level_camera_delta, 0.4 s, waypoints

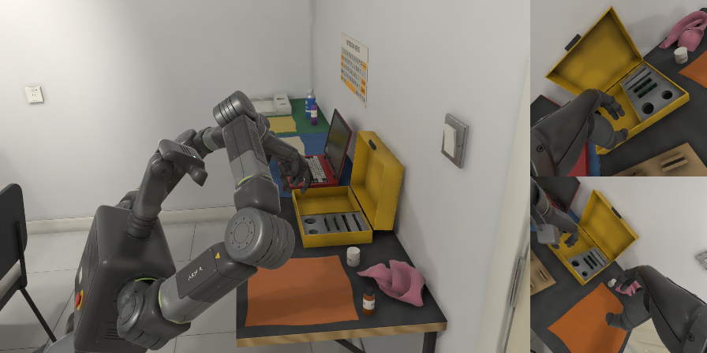R 13 465 982, 0 100 0, 94 0 35, 52, tips 15 13 124, 24 80 126, 6 80 125, -10 40 66, -21 39 60. L 61 600 1219, 4 100 0, -100 4 -1, 23, tips 14 -28 124, 23 -66 125, 6 -66 125, -10 -40 66, -21 -39 60. Base. Camera 713, -2 41 91, 100 5 0

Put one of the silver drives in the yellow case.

R500500501500500500499t500500500i500500500m500500500r500500500l500500500 L421506580500503504501t500500500i500500500m500500500r500500500l500500500 B500500500
